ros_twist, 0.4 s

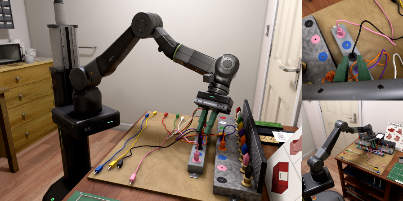R 741 43 96, 4 -56 -83, -99 -12 3, 17. Camera 1119 -547 407, -69 66 -30, 69 73 0

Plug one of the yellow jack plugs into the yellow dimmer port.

twist: {linear: {x: -0.002, y: 0.028, z: 0.101}, angular: {x: -0.02, y: 0.42, z: 0.61}}
gripper: {position: 0.017}
